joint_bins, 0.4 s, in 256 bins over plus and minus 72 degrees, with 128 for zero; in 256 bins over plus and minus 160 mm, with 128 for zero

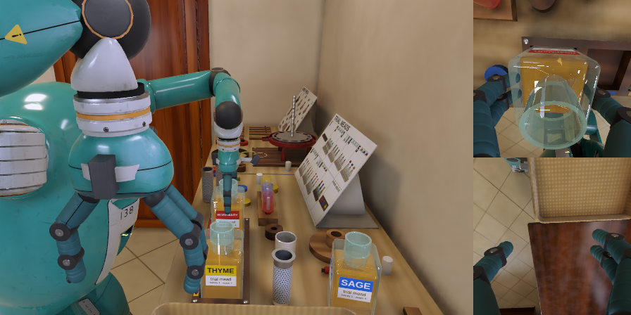R joints 106 117 -67 118 117 -104 29, 308 -425 325, 1 0 -100, 100 1 1, 102, tips 0 -60 145, 12 59 147, -12 59 147. L joints 100 61 -80 126 -87 81 -4, 369 123 128, 0 -1 -100, 0 -100 1, 82, tips 0 50 146, 12 -48 147, -12 -48 147. Torso joints 457. Base. Camera 420 -698 544, -3 94 -34, 100 4 0

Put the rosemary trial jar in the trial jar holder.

128 103 132 119 125 127 148 217 128 127 128 128 129 128 128 129 128 127 128 128 128 127 128 128 175 128 156 132 128 103 131 128 103 131 128 128 128 128
